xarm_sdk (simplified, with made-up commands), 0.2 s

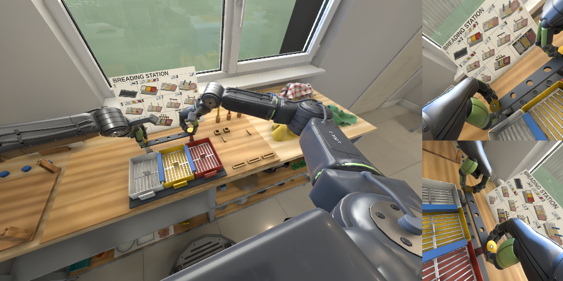R 555 -99 926, 1 1 -100, 76 65 1, 21, tips 15 29 124, 23 64 125, 6 66 125, -10 41 57, -22 41 52. L 559 102 925, 0 2 -100, -100 7 0, 21, tips 16 -28 124, 23 -65 125, 6 -64 125, -10 -41 57, -21 -41 52. Base. Camera 97 -28 1368, 62 -23 -75, -35 -94 0
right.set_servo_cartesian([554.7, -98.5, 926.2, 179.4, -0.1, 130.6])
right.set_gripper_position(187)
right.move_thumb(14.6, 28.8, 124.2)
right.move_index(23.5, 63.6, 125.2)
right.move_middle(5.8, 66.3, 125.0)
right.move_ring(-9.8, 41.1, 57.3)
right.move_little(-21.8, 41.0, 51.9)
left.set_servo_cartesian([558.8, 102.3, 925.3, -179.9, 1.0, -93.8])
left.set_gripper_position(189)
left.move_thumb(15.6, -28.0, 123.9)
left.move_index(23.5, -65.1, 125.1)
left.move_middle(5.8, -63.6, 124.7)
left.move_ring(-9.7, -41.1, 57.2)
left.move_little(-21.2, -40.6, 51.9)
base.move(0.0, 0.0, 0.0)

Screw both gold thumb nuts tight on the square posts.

right.set_servo_cartesian([554.7, -98.2, 927.1, 179.8, -0.5, 110.1])
right.set_gripper_position(56)
right.move_thumb(15.9, 41.5, 121.1)
right.move_index(22.7, 58.3, 123.5)
right.move_middle(5.7, 59.3, 122.2)
right.move_ring(-9.9, 41.2, 57.3)
right.move_little(-21.6, 41.3, 51.2)
left.set_servo_cartesian([559.2, 103.6, 925.2, -180.4, 1.0, -114.3])
left.set_gripper_position(57)
left.move_thumb(15.7, -41.6, 120.0)
left.move_index(22.5, -58.1, 123.1)
left.move_middle(5.8, -58.7, 122.7)
left.move_ring(-10.5, -41.5, 56.2)
left.move_little(-21.0, -40.7, 51.2)
base.move(0.0, -0.1, 0.0)
